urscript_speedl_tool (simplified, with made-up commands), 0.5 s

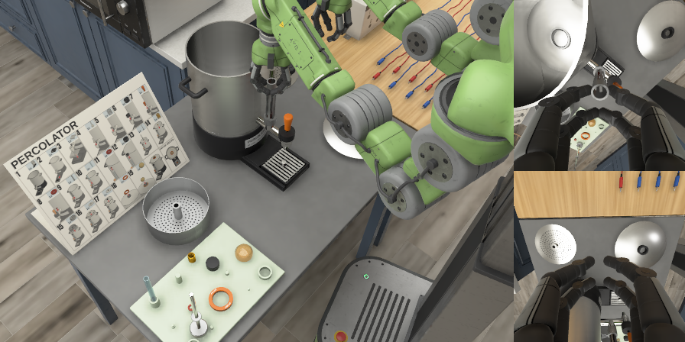R 217 986 1217, 0 100 0, 75 0 -67, 12, tips 19 -14 146, 18 14 147, -18 14 147, -18 -14 146. L 43 937 946, 1 100 0, 100 -1 -10, 20, tips 19 18 147, 18 -18 146, -18 -6 143, -18 6 143. Base. Camera 1256, 1 81 59, 100 -1 0

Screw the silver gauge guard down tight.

right: speedl(in_tool([0.000, 0.000, 0.000, 0.00, 0.00, 0.00]), a=5)
right: rq_move(231)
right: set_thumb([0.000, 0.000, 0.000])
right: set_index([0.000, 0.000, 0.000])
right: set_middle([0.000, 0.000, 0.000])
right: set_ring([0.000, 0.000, 0.000])
left: speedl(in_tool([0.010, 0.026, -0.001, 0.01, 0.01, -1.58]), a=5)
left: rq_move(198)
left: set_thumb([0.000, 0.013, 0.002])
left: set_index([0.000, -0.013, 0.003])
left: set_middle([0.000, -0.012, 0.003])
left: set_ring([0.000, 0.012, 0.002])
set_base([0.000, 0.000, 0.000])
